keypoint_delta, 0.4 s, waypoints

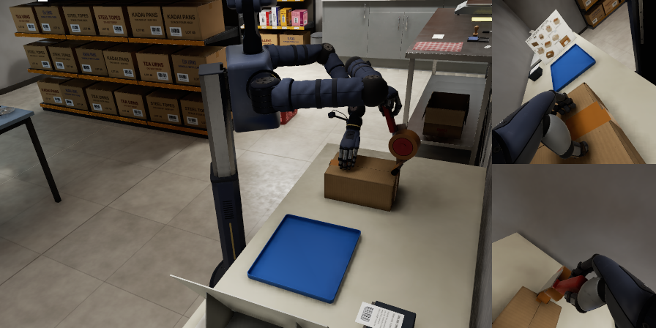R 486 652 1453, 13 99 -7, 87 -15 -47, 17, tips 16 31 124, 22 63 125, 5 62 125, -10 43 56, -22 41 51. L 343 887 1518, 0 100 -1, 44 1 90, 69, tips 14 -5 124, 21 -90 125, 4 -89 125, -13 -90 122, -27 -92 108. Base. Camera 1786, -4 49 87, 100 9 0

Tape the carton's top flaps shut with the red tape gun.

R474503513521497487495499501t501530488i499481493m500483492r500500500l501499501 L500508500497500496502500503t500497501i500500500m499497502r500500500l500500500 B500500500
